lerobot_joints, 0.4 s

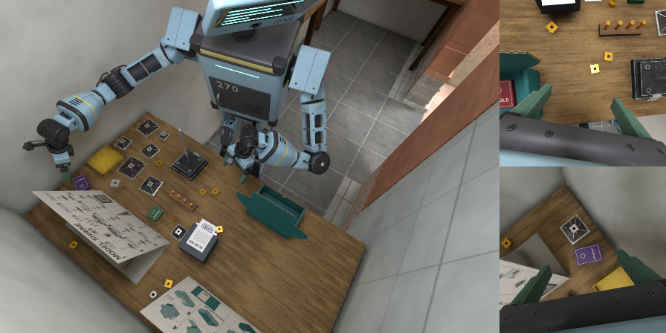R joints 67 47 -33 59 42 -82 35, 592 -576 169, 26 -23 -94, -62 -78 2, 110. L joints 50 27 -56 130 37 -104 42, 360 75 161, 28 -18 -94, -51 -86 2, 100. Torso joints 485. Base. Camera 848 263 1116, -49 -12 -86, -33 94 6
{"right_j1.pos": 66.9, "right_j2.pos": 47.1, "right_j3.pos": -33.1, "right_j4.pos": 59.1, "right_j5.pos": 41.9, "right_j6.pos": -81.7, "right_j7.pos": 35.1, "right_grip.pos": 100, "left_j1.pos": 50.5, "left_j2.pos": 27.1, "left_j3.pos": -56.2, "left_j4.pos": 130.3, "left_j5.pos": 37.3, "left_j6.pos": -104.0, "left_j7.pos": 42.5, "left_grip.pos": 91, "t1.pos": 485.5, "forward.pos": 0.0, "left.pos": 0.0, "turn_left.pos": 0.0}

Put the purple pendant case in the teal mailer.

{"right_j1.pos": 62.2, "right_j2.pos": 43.5, "right_j3.pos": -32.8, "right_j4.pos": 49.7, "right_j5.pos": 41.4, "right_j6.pos": -71.1, "right_j7.pos": 31.3, "right_grip.pos": 100, "left_j1.pos": 50.4, "left_j2.pos": 27.1, "left_j3.pos": -56.2, "left_j4.pos": 130.3, "left_j5.pos": 37.3, "left_j6.pos": -104.0, "left_j7.pos": 42.5, "left_grip.pos": 91, "t1.pos": 485.5, "forward.pos": 0.0, "left.pos": 0.0, "turn_left.pos": 0.0}
